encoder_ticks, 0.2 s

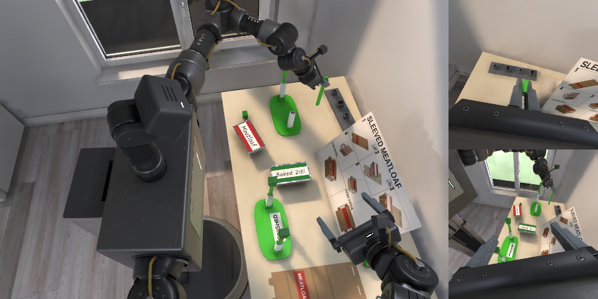R joints 90 37 -64 101 -63 39 -127, 486 -65 464, -25 82 -52, 88 41 23, 110. L joints 95 76 -100 114 -49 -31 -54, 575 496 276, 70 10 -70, 15 -99 1, 6. Torso joints 836. Camera 248 -298 1183, -5 49 -87, 100 0 -6
3073,2465,1324,3194,1328,2494,598,110,3126,2914,914,3342,1488,1693,1434,6,836

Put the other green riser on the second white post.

3073,2465,1324,3194,1328,2493,598,110,3143,2975,933,3476,1414,1662,1499,0,836
